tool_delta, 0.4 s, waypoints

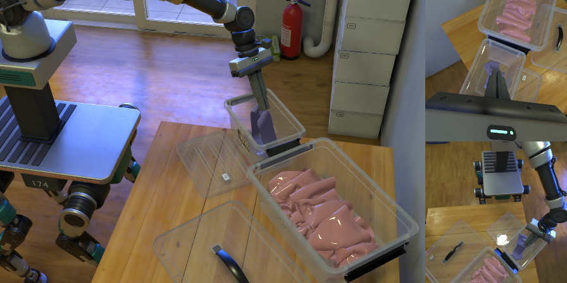R 122 1019 1249, 27 89 -36, -79 -1 -61, 2. Camera 1215, -2 68 73, 100 3 0

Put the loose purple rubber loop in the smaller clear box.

R460500580501490500503
